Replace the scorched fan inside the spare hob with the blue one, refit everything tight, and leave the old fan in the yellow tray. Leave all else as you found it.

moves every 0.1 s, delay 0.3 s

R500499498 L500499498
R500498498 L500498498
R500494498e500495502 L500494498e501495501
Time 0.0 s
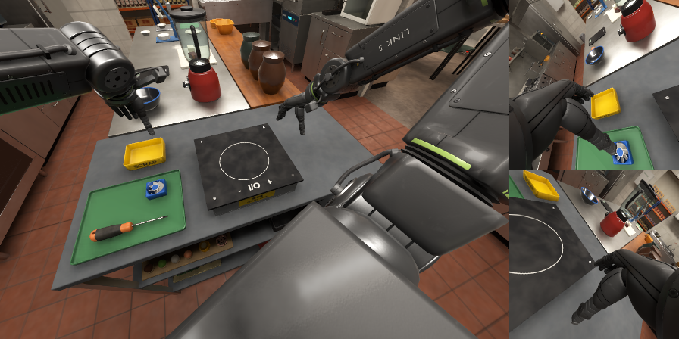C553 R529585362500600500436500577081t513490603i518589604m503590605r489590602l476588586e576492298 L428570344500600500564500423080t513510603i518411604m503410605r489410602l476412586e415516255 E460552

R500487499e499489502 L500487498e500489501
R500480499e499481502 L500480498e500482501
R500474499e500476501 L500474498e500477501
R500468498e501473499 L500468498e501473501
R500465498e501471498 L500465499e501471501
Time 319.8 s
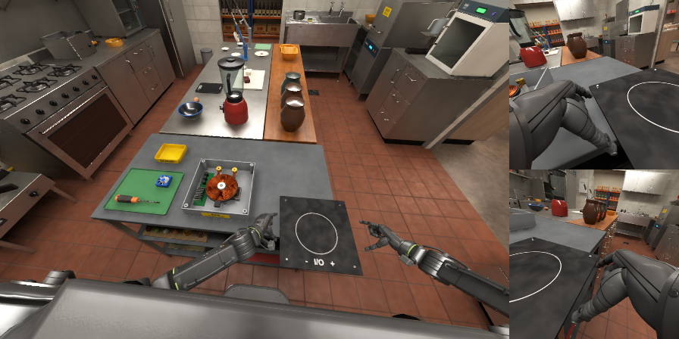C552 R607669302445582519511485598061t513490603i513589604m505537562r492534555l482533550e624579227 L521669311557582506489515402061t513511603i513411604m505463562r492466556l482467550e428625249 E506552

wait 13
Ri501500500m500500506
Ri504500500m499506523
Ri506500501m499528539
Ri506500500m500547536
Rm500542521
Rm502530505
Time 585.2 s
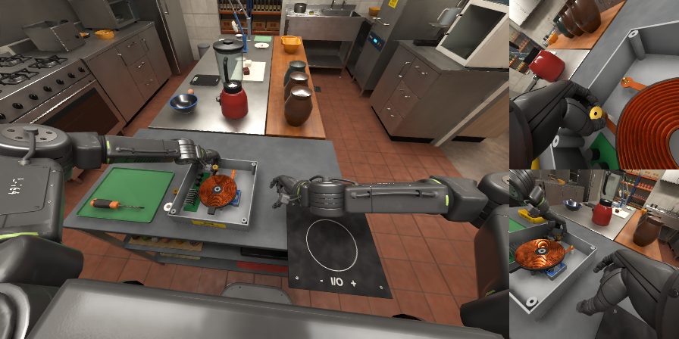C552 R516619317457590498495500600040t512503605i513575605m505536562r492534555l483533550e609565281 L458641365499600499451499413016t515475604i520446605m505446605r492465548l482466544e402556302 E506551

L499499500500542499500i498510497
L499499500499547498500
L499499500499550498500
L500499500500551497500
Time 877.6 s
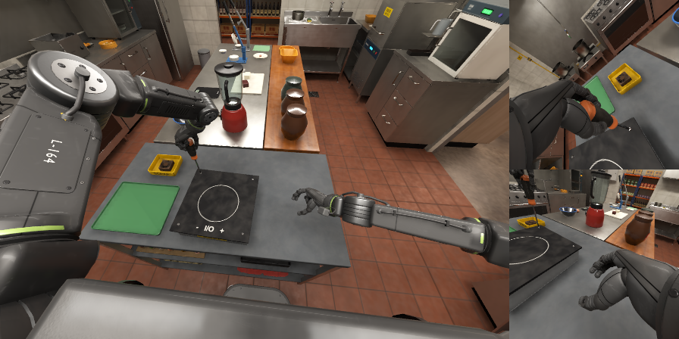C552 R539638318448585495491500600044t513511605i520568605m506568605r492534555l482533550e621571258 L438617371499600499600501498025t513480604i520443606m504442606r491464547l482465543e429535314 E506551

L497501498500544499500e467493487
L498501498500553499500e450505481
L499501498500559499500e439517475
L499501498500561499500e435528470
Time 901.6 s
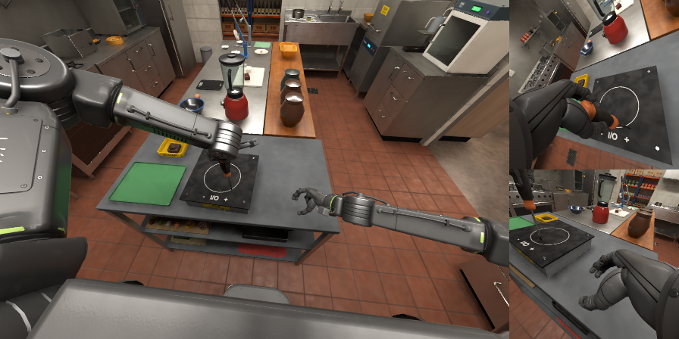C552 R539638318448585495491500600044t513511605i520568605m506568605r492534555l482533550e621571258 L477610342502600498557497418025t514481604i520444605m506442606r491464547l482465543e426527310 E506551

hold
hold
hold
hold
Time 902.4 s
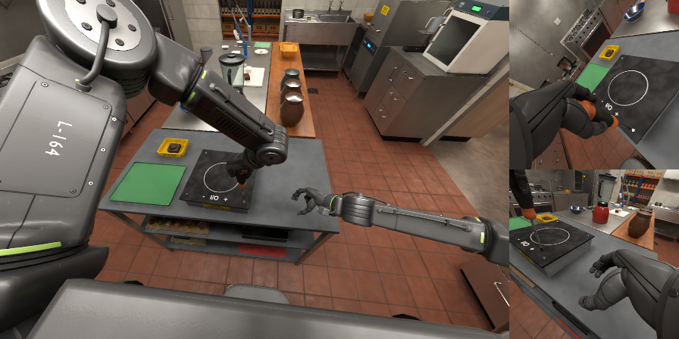C552 R539638318448585495491500600044t513511605i520568605m506568605r492534555l482533550e621570258 L490610332500600500591500459025t514481604i520444605m506442606r491464547l482465543e456517309 E506551

L498510499e508502500
L498514498e511503500
L499514498500499499500e511503500
L499510498
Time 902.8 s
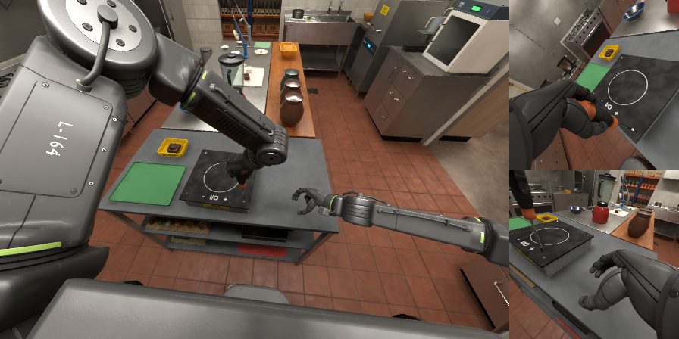C552 R539638318448585495491500600044t513511605i520568605m506568605r492534555l482533550e621570258 L490610332500600500591500459025t514481604i520444605m506442606r491464547l482465543e456517310 E506552

hold
hold
hold
hold
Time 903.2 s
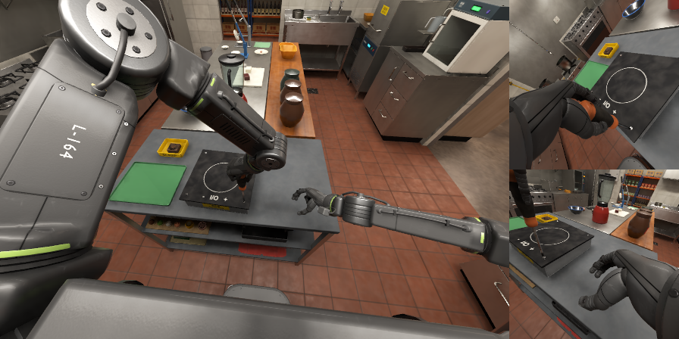C552 R539638318448585495491500600044t513511605i520568605m506568605r492534555l482533550e621571258 L490615332500600500591500459025t514481604i520444605m506442606r491464547l482465543e459518309 E506552

hold
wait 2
L497499499
hold
hold
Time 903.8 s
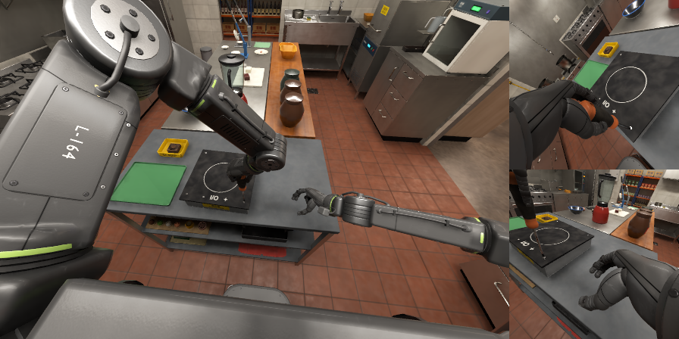C552 R539638318448585495491500600044t513511605i520568605m506568605r492534555l482533550e621571258 L490615332500600500592500460025t514481604i520444605m506442606r491464547l482465543e460518310 E506552

Lt501480494i499508498m499511495
hold
hold
L499501499
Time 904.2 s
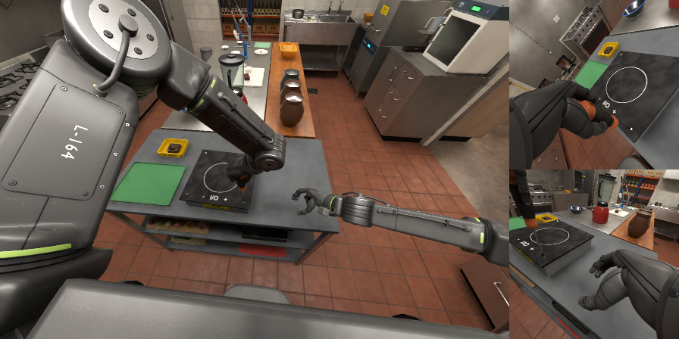C552 R539638318448585495491500600044t513511605i520568605m506568605r492534555l482533550e621571258 L489615332500600500592500460025t514481604i520444605m506442606r491464547l482465543e459518310 E506552

L500502499501501500500
L500503499
L500503499
L499502499
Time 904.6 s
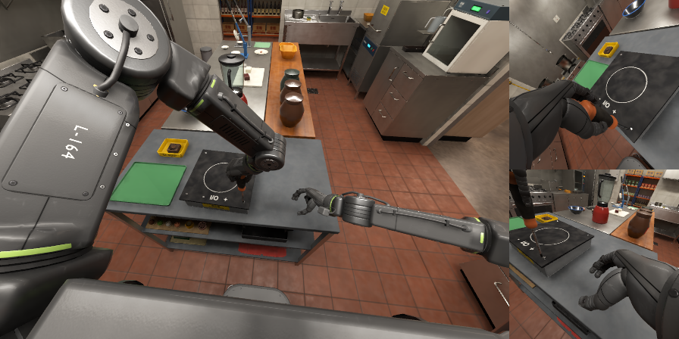C552 R539638318448585495491500600044t513511605i520568605m506568605r492534555l482533550e621571258 L489615332500600500592500460025t514481604i521444605m505442605r491464547l482465543e459518310 E506551

L499501499500500500500
hold
hold
L499498499
L499495499
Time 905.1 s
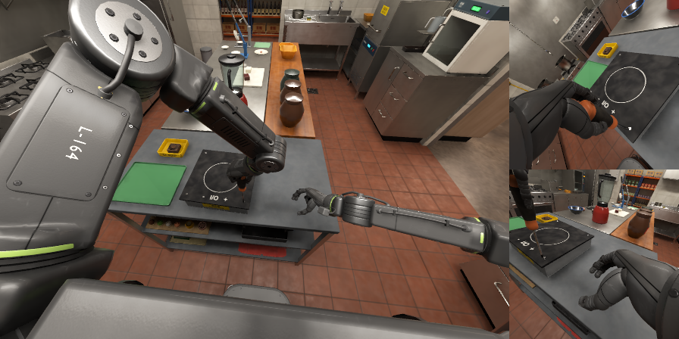C552 R539638318448585495491500600044t513511605i520568605m506568605r492534555l482533550e621571259 L489616332500600500591500459025t514481604i521444605m505442605r491464547l482465543e460519310 E506552

L499492499
L498490499
L498488499
L498487499
L499490499
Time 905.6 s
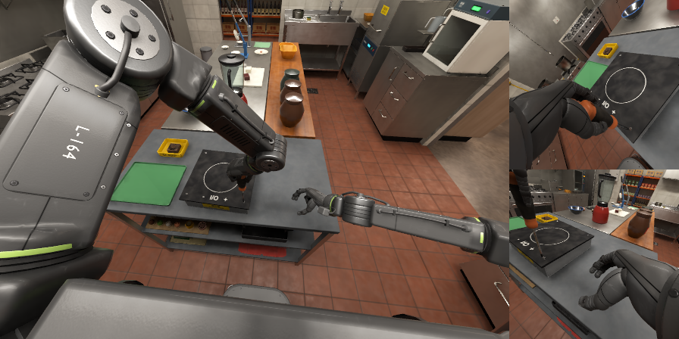C552 R539638318448585495491500600044t513511605i520568605m506568605r492534555l482533550e621571258 L490615332500600500591500459025t514481604i521444605m505442605r491464547l482465543e460519309 E506551

L499494499
L499497499
hold
hold
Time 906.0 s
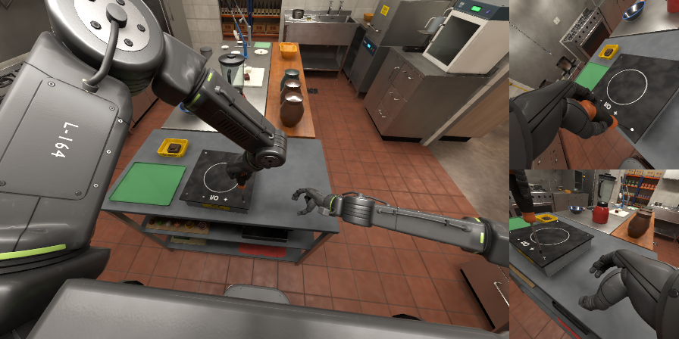C552 R539638318448585495491500600044t513511605i520568605m506568605r492534555l482533550e621571259 L490612332500600500591500459025t514481604i521444605m505442605r491464547l482465543e458516309 E506552

hold
L499503500
L500507501
L501510502
L501510503
L501507502
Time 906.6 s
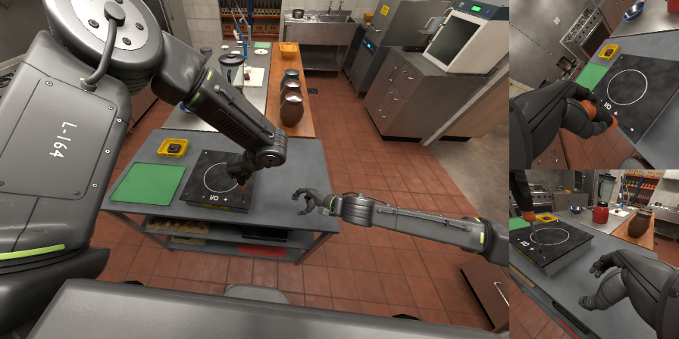C552 R539638318448585495491500600044t513511605i520568605m506568605r492534555l482533550e621571258 L490611332500600500591500459025t514481604i521444605m505442605r491464547l482465543e458516309 E506551

hold
L499501499
hold
hold
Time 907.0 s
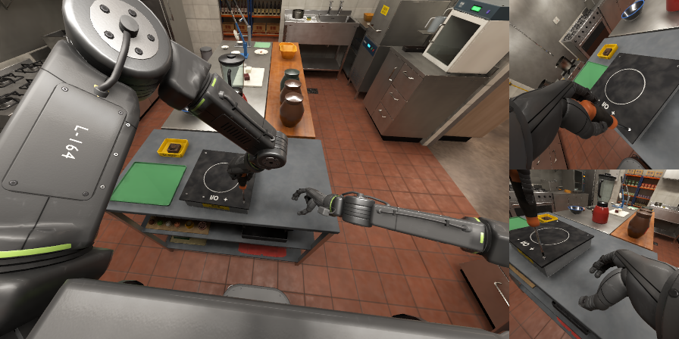C552 R539638318448585495491500600044t513511605i520568605m506568605r492534555l482533550e621571258 L490615333500600500591500459025t514481604i521444605m505442605r491464547l482465543e460519310 E506552

L498500499499499500500
L498502499
L499503499
L499503499
L499502499
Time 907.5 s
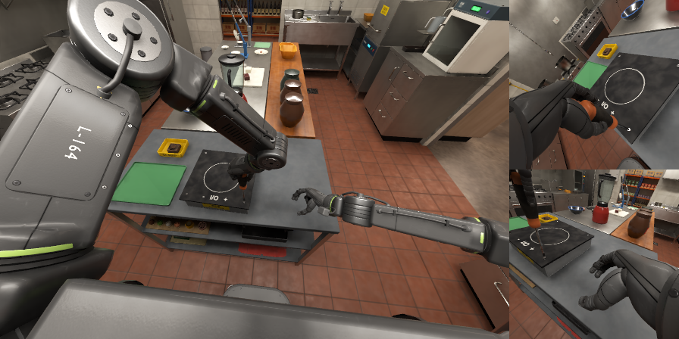C552 R539638318448585495491500600044t513511605i520568605m506568605r492534555l482533550e621571259 L490615333500600500591500459025t514481604i521444605m505442605r491464547l482465543e460519310 E506552

hold
Lt500480494i498509498m500510497
hold
hold
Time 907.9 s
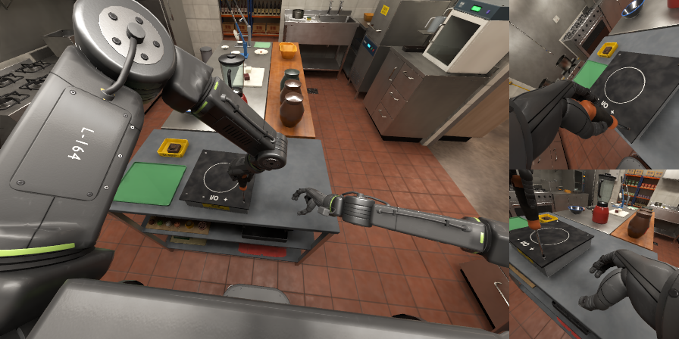C552 R539638318448585495491500600044t513511605i520568605m506568605r492534555l482533550e621571258 L490616333500600499592500460025t514481604i521444605m505442605r491464547l482465543e460520310 E506551

L499501499
hold
hold
hold
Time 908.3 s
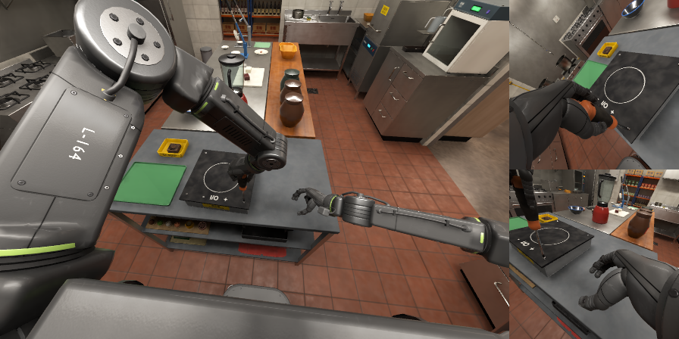C552 R539638318448585495491500600044t513511605i520568605m506568605r492534555l482533550e621571258 L490616333500600499592500460025t512480604i520443606m505442606r491464547l482465543e460520310 E506552

L499501498
hold
hold
L498501499
hold
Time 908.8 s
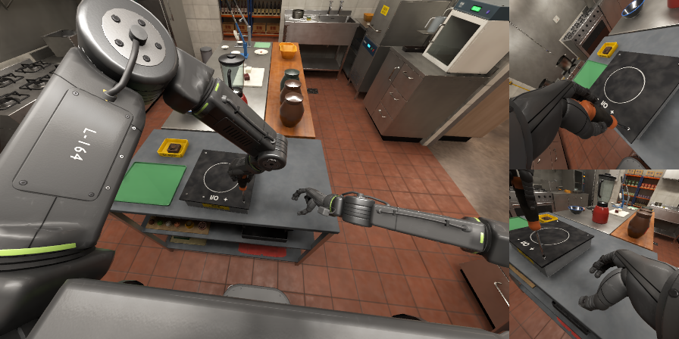C552 R539638318448585495491500600044t513511605i520568605m506568605r492534555l482533550e621571259 L490617333500600500592500460025t512480604i520443606m505442606r491464547l482465543e460521310 E506551

hold
L499501499500505500500
L499501499500511500500e501496498
L499501498500521500500
L498501497500532500500
L498501496500544499500e474498502
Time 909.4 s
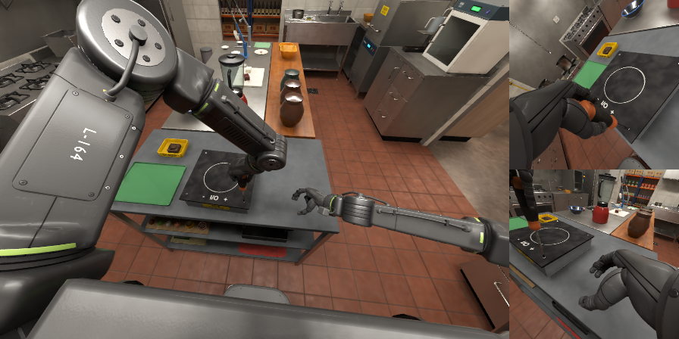C552 R539638318448585495491500600044t513511605i520568605m506568605r492534555l482533550e621571259 L490617333500600500591500459025t512480604i520443606m505442606r491464547l482465543e460521311 E506552

L497501496499554499500e452508507
L497501497500559499500e442511507
L497501497500562499500t503481494m500511496e438513504
L497500496500562499500e430520500
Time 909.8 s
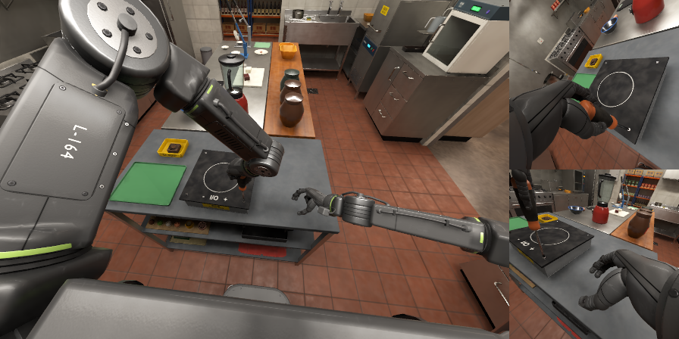C552 R539638318448585495491500600044t513511605i520568605m506568605r492534555l482533550e621571259 L490617333499600500575501434025t512480604i520443606m505442606r491464547l482465543e458518310 E506551

L498500495500563499500e421530496
L497500496501563499500e416537489
L496500498501563499500e421538483
L494500499501563499500e433533479
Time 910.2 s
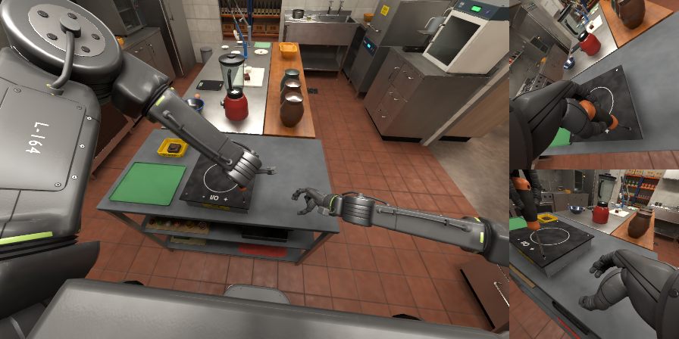C552 R539638318448585495491500600044t513511605i520568605m506568605r492534555l482533550e621571259 L490617333499600499519499402025t513481604i520443606m505442605r491464547l482465543e439521311 E506551

L494500500501561499500e450523480
L496500500501553499500e471511486
L498500501501544498500e489496492
L499500500500537498500
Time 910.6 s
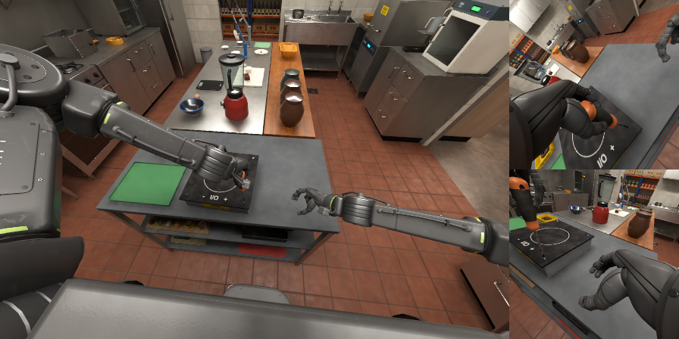C552 R539638318448585495491500600044t513511605i520568605m506568605r492534555l482533550e621570259 L489617332499600499452498412025t514481604i520443606m505442605r491464547l482465543e415532308 E506552

L499500501500532498500e525466503
L498500503501528499500t500480494
L499500504502525499500e500506502
L499500503502525499500e485531501
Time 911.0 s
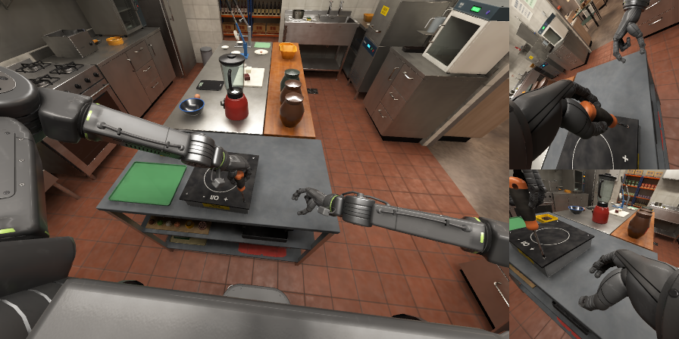C552 R539638318448585495491500600044t513511605i520568605m506568605r492534555l482533550e621571259 L489617332499600499414499450025t514481604i520444605m505443605r491464547l482465543e408532304 E506552

L498500501500525499500
L497500500500526500500
L497500500500534500500
L498500500500545500500e505539509
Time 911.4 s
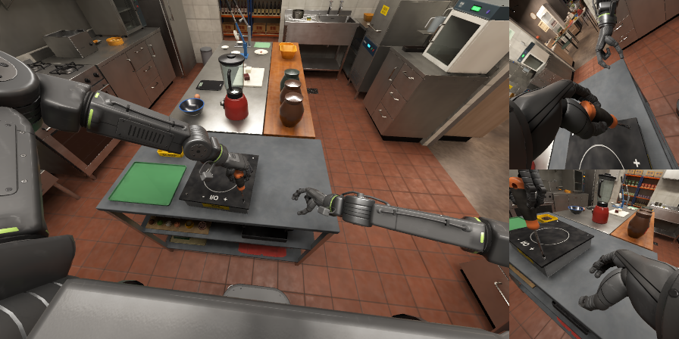C552 R539638318448585495491500600044t513511605i520568605m506568605r492534555l482533550e621570259 L488617333499600501403499477025t514481604i520444605m505443605r491464547l482465543e410530305 E506552

L499500500499551499500
L500499500499550499500
L500499500499537499500
hold
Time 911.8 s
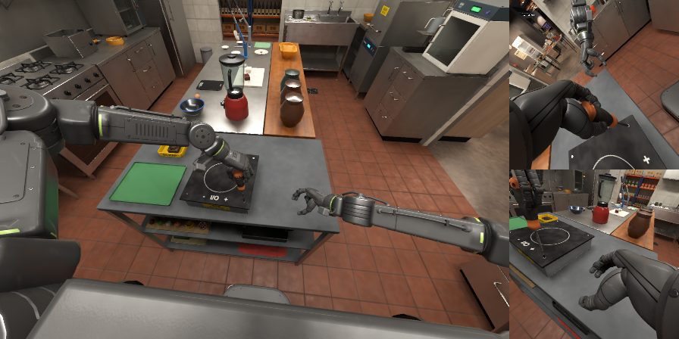C552 R539638318448585495491500600044t513511605i520568605m506568605r492534555l482533550e621571259 L488617334499600501401499512025t514481604i520444605m505443605r491464547l482465543e407543305 E506551

hold
hold
hold
hold
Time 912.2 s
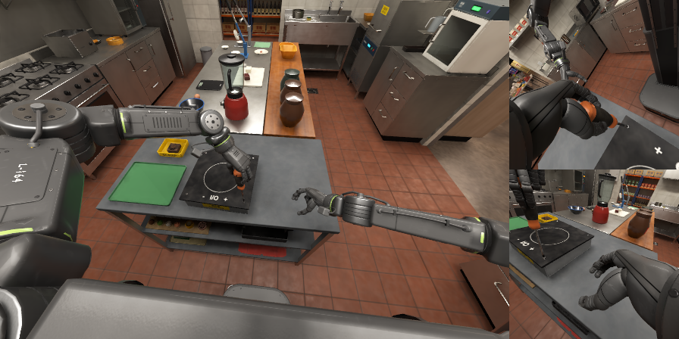C552 R539638318448585495491500600044t513511605i520568605m506568605r492534555l482533550e621570258 L488617334500600500416500554025t514481604i520444605m505443605r491464547l482465543e412549309 E506551

L500498499501499500500
L500497499501497500500
L499494499501495500500e498495499
L499493499500493500500e497492498
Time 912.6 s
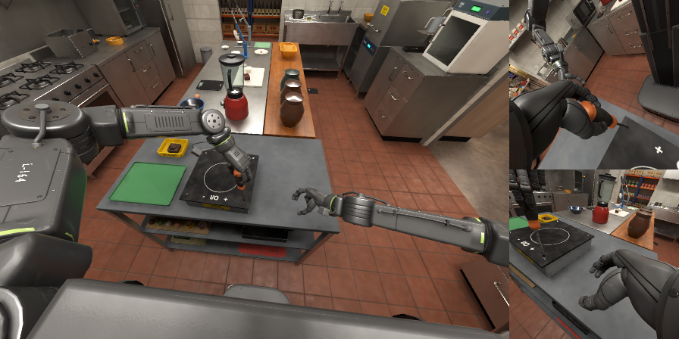C552 R539638318448585495491500600044t513511605i520568605m506568605r492534555l482533550e621570258 L488617334500600500417500556025t514481604i520444605m505443605r491464547l482465543e412550309 E506552

L499494499500485500500
L500496498500474500500
L500498498500457501500e483481488
L500499498501445500500e487465487
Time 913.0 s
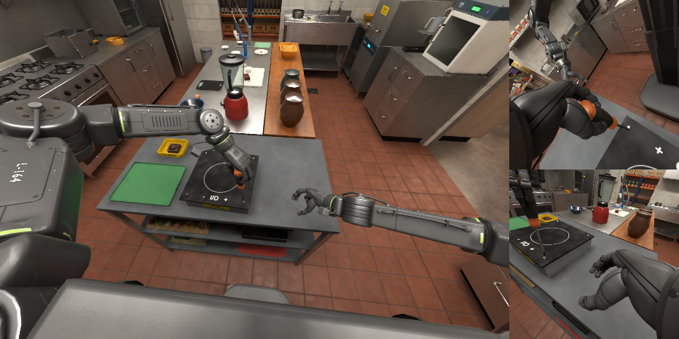C552 R539638318448585495491500600044t513511605i520568605m506568605r492534555l482533550e621571258 L488616334500600500414500551025t513481604i520443606m505442605r491464547l482465543e411549308 E506551

L501498497501449499500
L502497496500460498500
L502497497500469498500e519455499
L501498498500474499500e530453501
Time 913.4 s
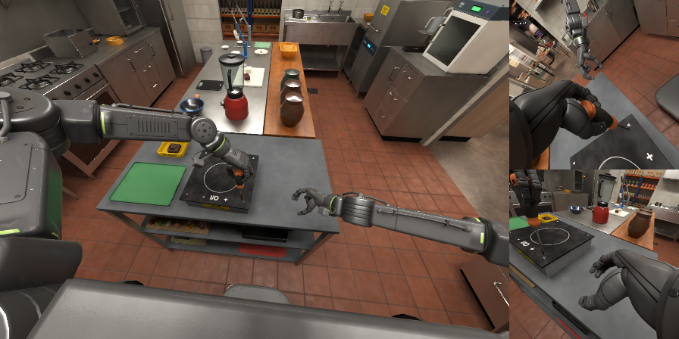C552 R539638318448585495491500600044t513511605i520568605m506568605r492534555l482533550e621571258 L488616334498600501400498507025t513481604i520443606m505442605r491464547l482465543e407542305 E506551

L500499498499476499500e525463500
L500499496499476499500
L501500494499465500500
L500499497500449500500
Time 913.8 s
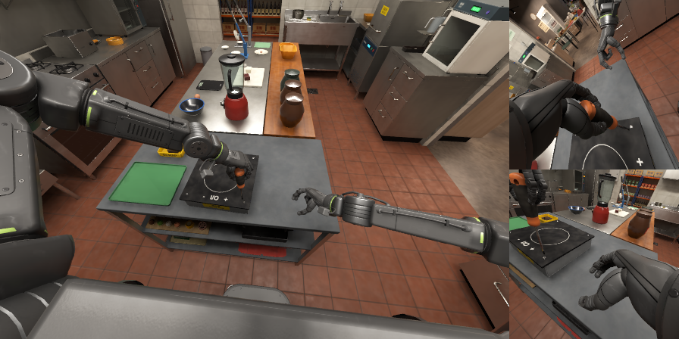C552 R539638318448585495491500600044t513511605i520568605m506568605r492534555l482533550e621571259 L488615334499600501404499471025t513481604i520443606m505442605r491464547l482465543e411528304 E506551

L498497502502435500500
L499495505504427499500
L501496503504425499500e537518524
L503497500503425499500e559492527
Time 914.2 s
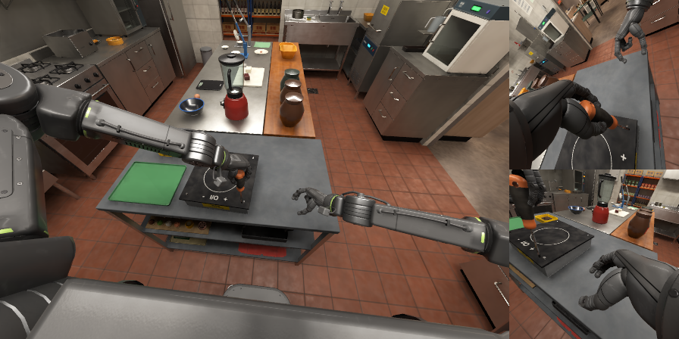C552 R539637318448585495491500600044t513511605i520568605m506568605r492534555l482533550e621570259 L489616332497600498424496436025t513481604i520443606m505442605r491464547l482465543e408532304 E506552

L503498498502426500500e578469525
L502498498502426501500e590455517
L500497498502426502500e592453507
L499497498502427502500e586460498
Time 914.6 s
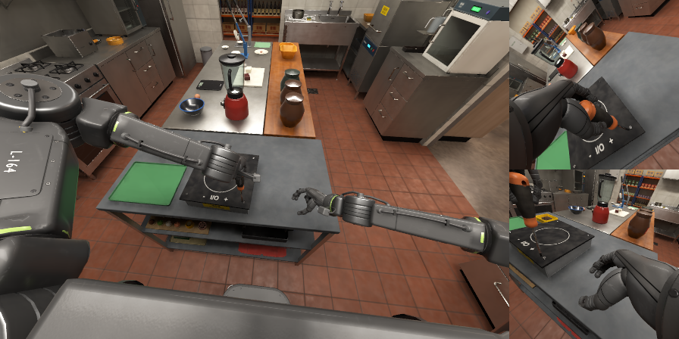C552 R539638318448585495491500600044t513511605i520568605m506568605r492534555l482533550e621570258 L489615333500600498495498400025t513481604i520443606m505442605r491464547l482465543e416540310 E506551

L499497498502435502500e569472494
L500497498501446501500e554480492
L500498498500464501500
L499498499500480500500
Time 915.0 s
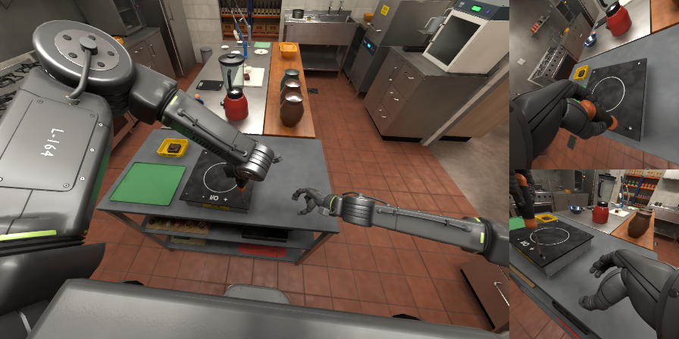C552 R539638318448585495491500600044t513511605i520568605m506568605r492534555l482533550e621571258 L489615332500600499568499427025t513481604i520443606m505442605r491464547l482465543e442527314 E506551

hold
hold
hold
hold
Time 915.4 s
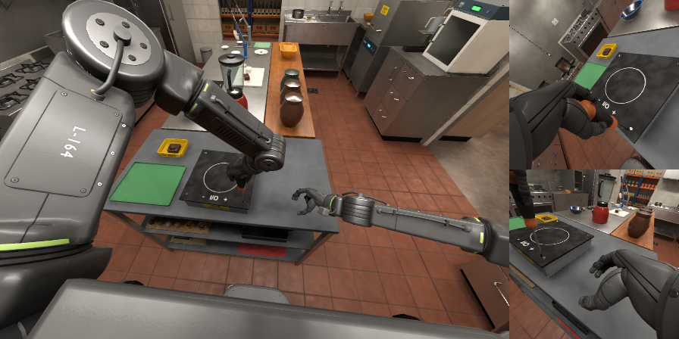C552 R539638318448585495491500600044t513511605i520568605m506568605r492534555l482533550e621571259 L489615332500600500591500458025t513481604i520443606m505442605r491464547l482465543e455522312 E506551

L501500501e507497498
L502500504e510496497
L502501504e512495496
L501502502e510497497
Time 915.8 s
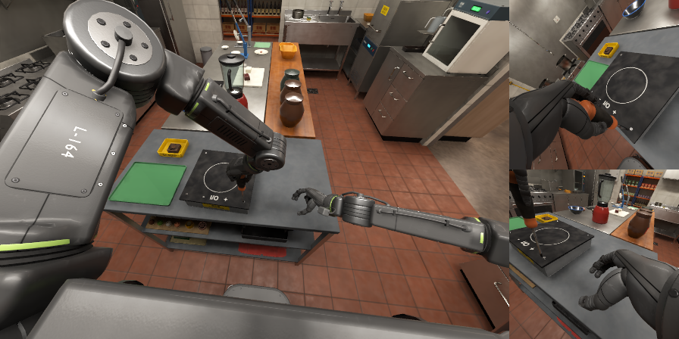C552 R539638318448585495491500600044t513511605i520568605m506568605r492534555l482533550e621571258 L489615332500600500591500460025t513481604i520443606m505442605r491464547l482465543e456522312 E506552

L500503500e508499498
L499504499500501500500
L498504499500505500500
L498504499500510500500
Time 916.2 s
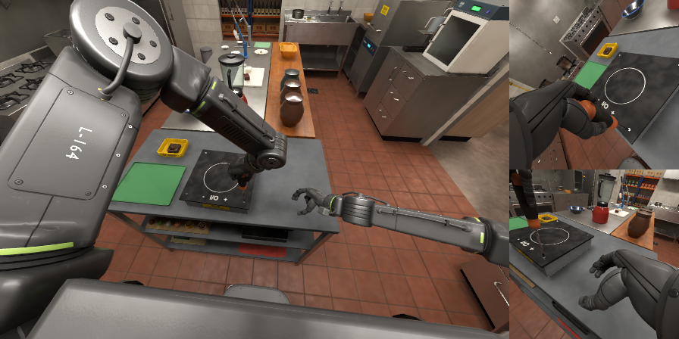C552 R539638318448585495491500600044t513511605i520568605m506568605r492534555l482533550e621571258 L490616334500600500591500459025t513481604i520443606m505442605r491464547l482465543e459520310 E506552

L498503498500521500500e492499501
L498503498500532500500
L497503497500545500500e474498502
L497503497500554499500e455508506
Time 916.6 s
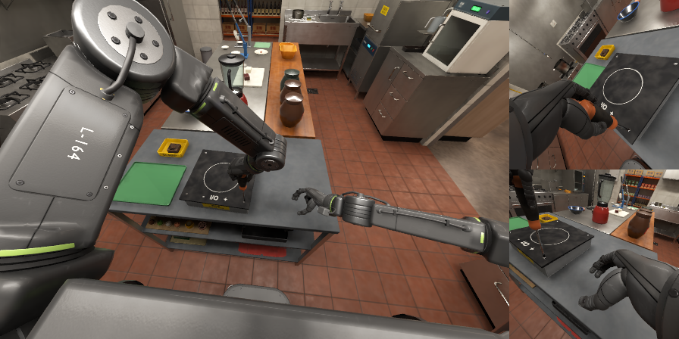C552 R539638318448585495491500600044t513511605i520568605m506568605r492534555l482533550e621571259 L490617334500600500589500454025t513480604i520443606m505442605r491464547l482465543e460520310 E506552

L497503497500559499500e445511506
L498503497500561499500e440514503
L499503497500562499500e433521500
L500503497500563500500e424531496
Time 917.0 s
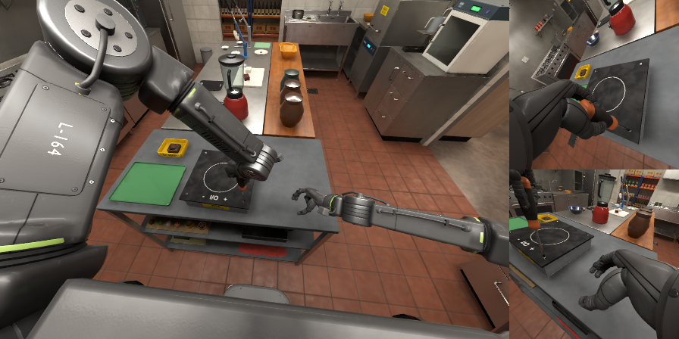C552 R539638319448585495491500600044t513511605i520568605m506568605r492534555l482533550e621571259 L489617334500600500557500418025t513480604i520443606m505442605r491464547l482465543e452519311 E506552

L499503498500563500500e420539491
L498503499501563499500e426540485
L497503499501563499500e435535481
L496503499501561499500e453524482
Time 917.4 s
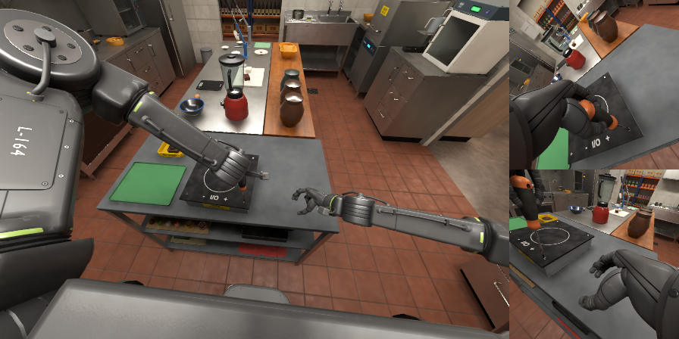C552 R539638319448585495491500600044t513511605i520568605m506568605r492534555l482533550e621571259 L490617333500600499492499400025t513480604i520443606m505442605r491464547l482465543e432524312 E506551

L497503499501554499500e471512487
L499503500501546498500
L500503500500539498500e511479500
L499502501500535499500e517478503
